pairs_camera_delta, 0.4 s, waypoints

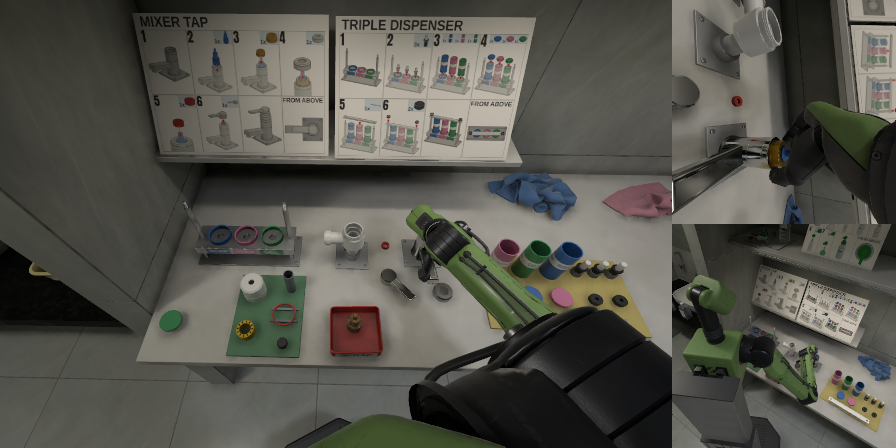R 238 15 825, 51 17 85, -59 -64 48, 28, tips 15 16 124, 15 76 126, 6 43 74, -10 40 65. Base. Head -25 53. Camera 787, 0 -60 -80

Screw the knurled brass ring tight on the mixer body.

position x=+1 y=+4 z=+0 rotation rx=+17.3 ry=-11.5 rz=-35.7 grip=-6 thumb thumb_x=+0 thumb_y=+4 thumb_z=+0 index index_x=+0 index_y=-6 index_z=+0 middle middle_x=+0 middle_y=+0 middle_z=+0 ring ring_x=+0 ring_y=+0 ring_z=+1 | base forward=+0 left=+0 turn_left=+0.0
